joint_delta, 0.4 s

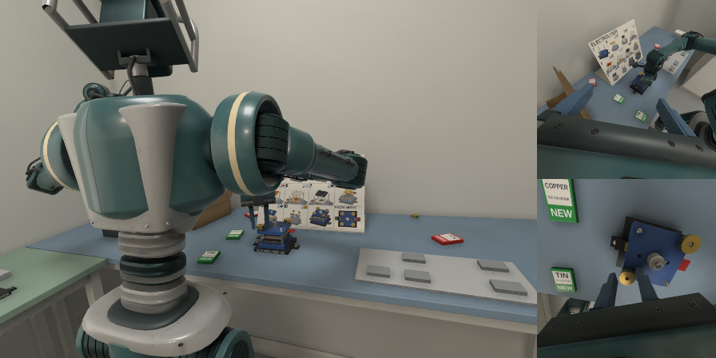R joints 68 27 -81 109 -108 95 53, 385 -58 90, -1 0 -100, 45 -89 -1, 33. L joints 35 69 18 133 -65 85 -5, 330 230 428, 48 -67 -56, -85 -51 -12, 110. Torso joints 487. Base. Camera -403 -414 419, 91 36 -20, 35 -93 -8

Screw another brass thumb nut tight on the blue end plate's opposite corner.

R538506457502523465015500
